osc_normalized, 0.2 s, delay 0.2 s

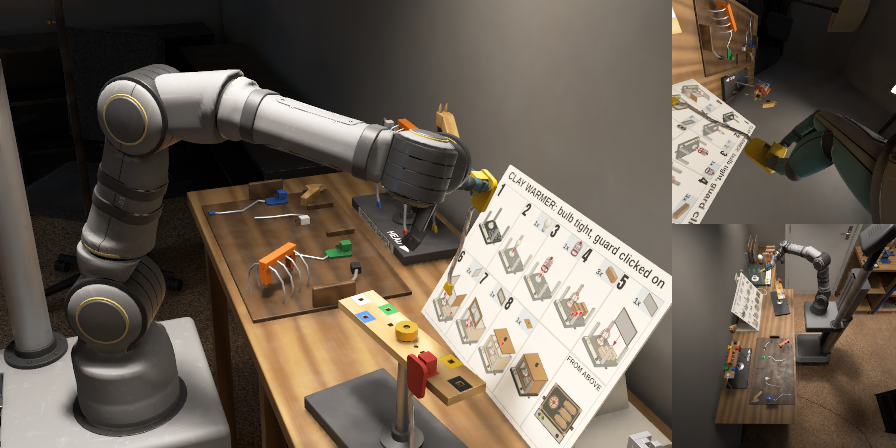R 499 -107 382, 84 17 -52, -7 98 20, 5, tips 13 27 104, 13 51 105, 6 38 53. Base. Camera 43 -902 761, 29 85 -44, 95 -32 0

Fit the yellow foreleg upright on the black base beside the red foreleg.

[-0.080, -0.157, -0.103, -0.086, -0.079, 0.046, 1.00, 0.000, 0.000, 0.000, 0.000, 0.000, 0.000, 0.000, 0.000, 0.000, 0.000, 0.000, 0.000]
